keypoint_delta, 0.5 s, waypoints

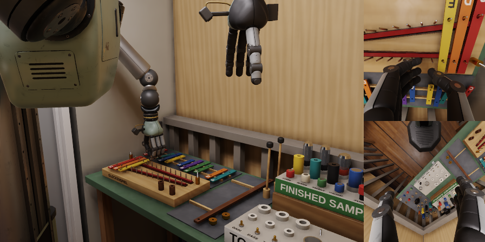R 131 65 678, 0 100 0, -4 0 100, 126, tips 0 -75 145, 23 74 147, 0 74 147, -23 74 147. L -131 448 1283, 0 100 -1, -69 1 73, 13, tips 0 16 145, 23 -15 147, 0 -14 146, -23 -14 147. Base. Camera 531, -1 24 97, 100 3 0

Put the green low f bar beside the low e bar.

R500500500 L681516524502499499497500506t500499500i500501500m500500501r500500500 B500500500
